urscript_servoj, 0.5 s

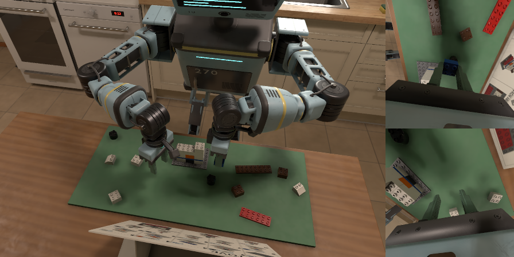R joints 118 30 -82 91 88 -97 -6, 553 -142 95, -1 0 -100, 92 -40 -1, 47. L joints 126 19 -88 92 -86 94 -24, 517 51 125, 0 0 -100, 99 -11 0, 31. Torso joints 352. Base. Camera 1080 52 843, -68 -11 -72, -17 99 1
servoj([2.0518, 0.5236, -1.4271, 1.5808, 1.5280, -1.6864, -0.1105]) # right
rq_move(147) # right
servoj([2.1923, 0.3381, -1.5293, 1.5995, -1.4928, 1.6386, -0.4126]) # left
rq_move(184) # left
set_torso([0.352])
set_base([0.000, 0.000, 0.0000])

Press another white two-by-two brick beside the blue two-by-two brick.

servoj([2.0241, 0.5551, -1.4502, 1.2095, 1.4766, -1.6200, -0.1677]) # right
servoj([2.2025, 0.0954, -1.5162, 1.5758, -1.4733, 1.6310, -0.0832]) # left
rq_move(219) # left
set_base([0.000, 0.000, 0.0001])
